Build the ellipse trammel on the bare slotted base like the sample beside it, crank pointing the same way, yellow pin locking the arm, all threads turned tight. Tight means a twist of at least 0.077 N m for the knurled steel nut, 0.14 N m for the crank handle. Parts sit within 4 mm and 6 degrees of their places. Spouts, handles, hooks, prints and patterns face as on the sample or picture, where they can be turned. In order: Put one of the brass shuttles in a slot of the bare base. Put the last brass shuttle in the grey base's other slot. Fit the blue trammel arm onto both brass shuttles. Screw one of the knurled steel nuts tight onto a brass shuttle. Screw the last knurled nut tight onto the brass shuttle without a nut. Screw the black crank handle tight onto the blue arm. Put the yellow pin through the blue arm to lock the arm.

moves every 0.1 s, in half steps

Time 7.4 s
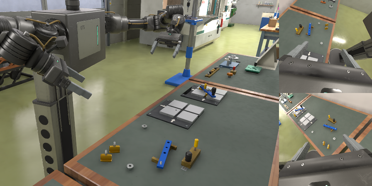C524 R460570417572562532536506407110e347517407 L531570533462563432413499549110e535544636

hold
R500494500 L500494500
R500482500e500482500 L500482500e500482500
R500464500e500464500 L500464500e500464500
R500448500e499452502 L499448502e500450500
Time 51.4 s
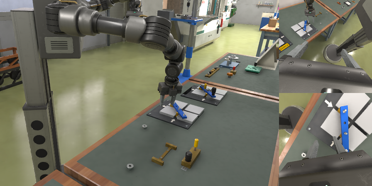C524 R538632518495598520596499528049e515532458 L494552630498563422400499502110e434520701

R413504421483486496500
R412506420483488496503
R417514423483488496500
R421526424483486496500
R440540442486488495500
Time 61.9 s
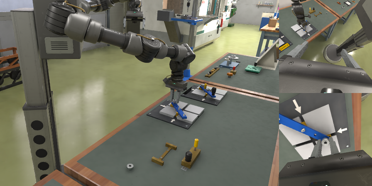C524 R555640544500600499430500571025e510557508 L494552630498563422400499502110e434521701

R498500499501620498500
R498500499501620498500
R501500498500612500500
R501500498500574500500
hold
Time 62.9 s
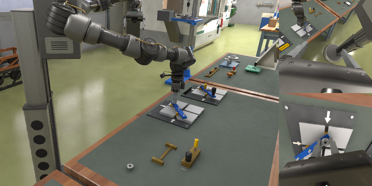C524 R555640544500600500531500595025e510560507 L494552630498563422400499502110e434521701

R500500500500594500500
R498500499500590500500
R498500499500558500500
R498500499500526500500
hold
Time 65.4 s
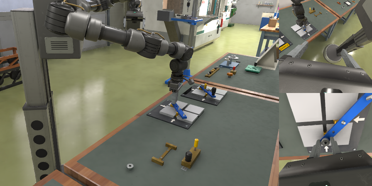C524 R555640544500600500468500405031e512553507 L494552630498563422400499502110e434521701

R498500499498380499500
R498500499500382500500
R500498500500380500500
R501498498500382500500
R500500500500380500500
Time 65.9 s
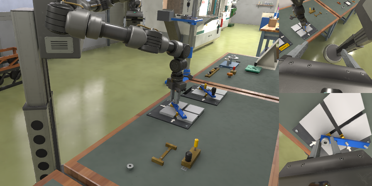C524 R555640544500600500564500423031e513549507 L494552630498563422400499502110e434520701

R500500500500382500500
R500500500500382500500
R500498500500382500500
R500498500500396500491
R498500499500470500500
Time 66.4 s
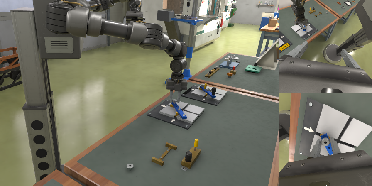C524 R555640544500600500600500506026e514544507 L494552630498563422400499502110e434520701

R498500499500556500500
R501500498500608500500
R501500498500622500500
R500500500500620500497
R498500499500620500500
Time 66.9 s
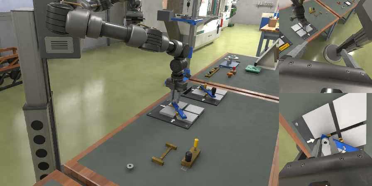C524 R555640544500600500567500425025e513547507 L494552630498563422400499502110e434520701

R498500499500620500500
R500500500501620498500
R500500500501620498500
R500500500500620500500
R500500500500620500500
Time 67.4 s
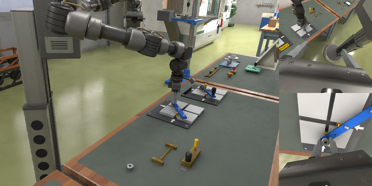C524 R555640544500600500471500404025e512551507 L494552630498563422400499502110e434520701

R500500500500620500500
R498500499501620498500
R498500499501620498500
R500500500500620500500
R500502500502620501500
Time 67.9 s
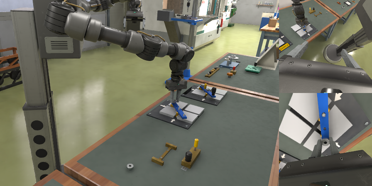C524 R555640544500600500403500476025e511555507 L494552630498563422400499502110e434520701

R500500500500620500500
R498500499500620500500
R498500499500620500500
R498500499500618500500
R501500498500620500500
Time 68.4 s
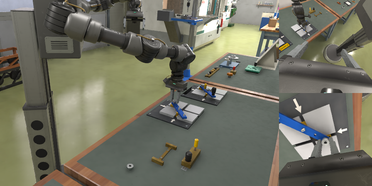C524 R555640544500600500428500570025e510557507 L494552630498563422400499502110e434520701

R498500499500620500500
R498500499500620500500
R498500499500620500500
R500500500500620500500
R500500500500620500500
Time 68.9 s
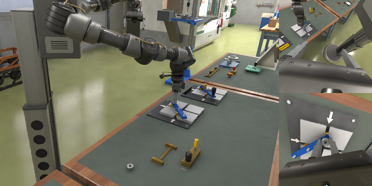C524 R555640544500600500523500597025e509559507 L494552630498563422400499502110e434520701

R500500500500622500500
R498500499500614500500
R498500499500574500500
R498500499500532500500
hold
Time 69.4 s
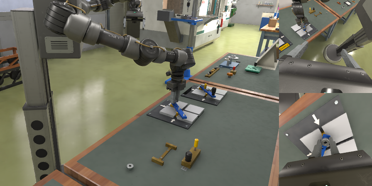C524 R555640544500600500577500564025e509561507 L494552630498563422400499502110e434520701

hold
R500500500500454500506
R500500500500408500500
R500500500500382500500
R498500499500380500500
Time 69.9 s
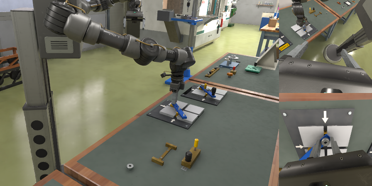C524 R555640544500600500528500596031e509560507 L494552630498563422400499502110e434520701

R500500500500380500500
R500498500500382500500
R500498500500380500500
R498500499498380499500
R501500498498380499500
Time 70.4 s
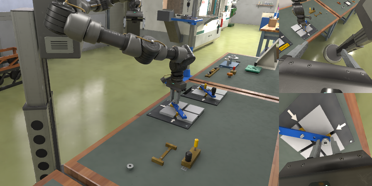C524 R555640544500600500433500574031e510558507 L494552630498563422400499502110e434520701

R501500498500380500500
R500498500499380502500
R500500500500380500500
R499498502500380500500
R500500500500382500500
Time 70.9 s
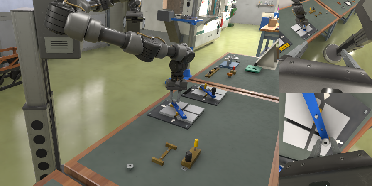C524 R555640544500600500402500481031e511556507 L494552630498563422400499502110e434520701

R500500500500382500500
R500500500500380500500
R500498500500380500500
R500498500500382500500
R500500500498380499500
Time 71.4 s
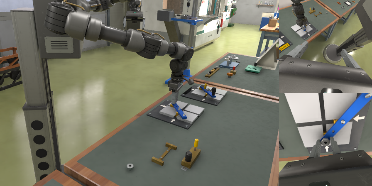C524 R555640544500600500465500406031e512553507 L494552630498563422400499502110e434520701

R498500499498380499500
R500500500500380500500
R501500498500382500500e507478497
R500500500500380500500
R498498499500380500500
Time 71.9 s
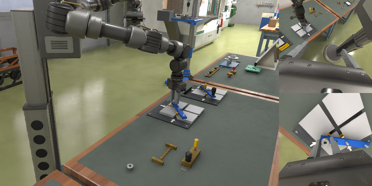C524 R555640544500600500562500421031e513549507 L494552630498563422400499502110e434520701

R498500499500380500500
R501498498500382500500
R501500498499382502500
R500498500499394502491
R499500502500472500500
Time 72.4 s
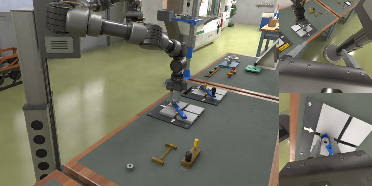C524 R555640544500600500600500504026e514544508 L494552630498563422400499502110e434520701

R500498500501556498500
R500500500500608500500
R500500500500620500500
R499500502500622500496
R500500500501622498500
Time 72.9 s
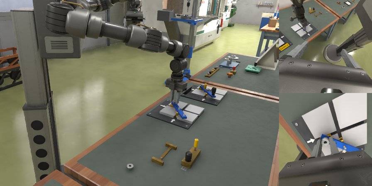C524 R555640544499600500565500424025e513548508 L494552630498563422400499502110e434520701

R500500500501620498500
R500500500501620498500
R500500500500620500500
R500500500500620500500
R500500500500620500500
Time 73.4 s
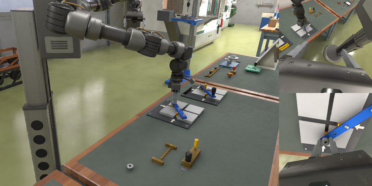C524 R555640544500600500469500405025e512552508 L494552630498563422400499502110e434520701

R500500500500620500500
R500500500500620500500
R500500500500620500500
R498500499500620500500
R498500499500618500500
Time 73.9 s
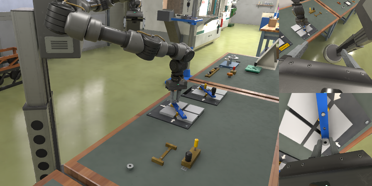C524 R555640544500600500403500477025e511555508 L494552630498563422400499502110e434520701

R499500497500620500500
R498500499500622500500
R498500499500620500500
R498500499500620500500
R498500499500620500500
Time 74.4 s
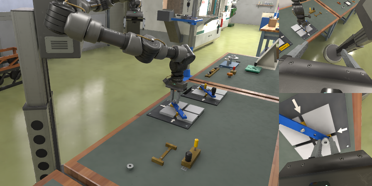C524 R555640544500600500430500572025e510557507 L494552630498563422400499502110e434520701

R498500499500620500500
R498500499500618500500
R498500499500618500500
R498500499500620500500
R498500499500620500500
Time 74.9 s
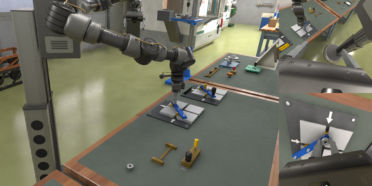C524 R555641544500600500525500597025e509560507 L494552630498563422400499502110e434520701

R500500500500620500500
R500500500500614500500
R500500500500576500500
hold
hold
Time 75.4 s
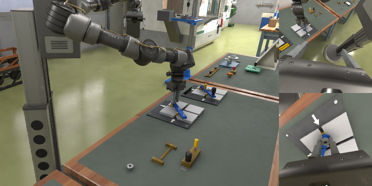C524 R555641544499600500578501563025e509561507 L494552630498563422400499502110e434520701

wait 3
R499500502
hold
hold
R502500501501456498510
R502500501500410500506
R500500500500382500500
R500500500500380500500
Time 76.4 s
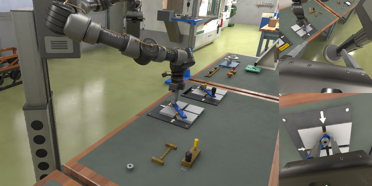C524 R555641544500600500539500592031e509560507 L494552630498563422400499502110e434520701

R500500500500380500500
R501498498500380500500
R499498497500382500500
R499500497500382500500
R500500500500380500500
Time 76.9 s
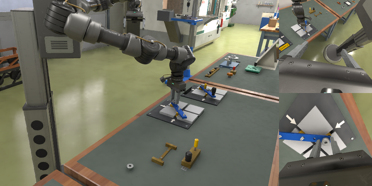C524 R555641544500600500442500582031e510558507 L494552630498563422400499502110e434520701

R500500500500380500500
R500498500498380499500
R500500500498382499500
R500500500500380500500
R500500500499380502500
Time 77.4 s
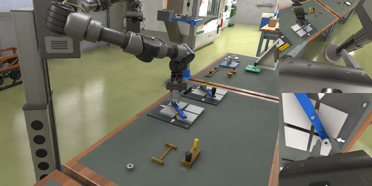C524 R555641544500600500400500494031e510556507 L494552630498563422400499502110e434520701

R500498500500380500500
R500498500500380500500
R499500497500382500500
R500500500500380500500
R500500500500380500500
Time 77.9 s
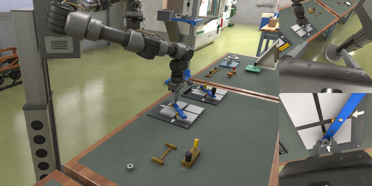C524 R555640544500600500453500412031e511553508 L494552630498563422400499502110e434520701

R500500500500380500500
R500500500500382500500
R500498500500382500500
R498500499500380500500e508478496
R499500497500380500500
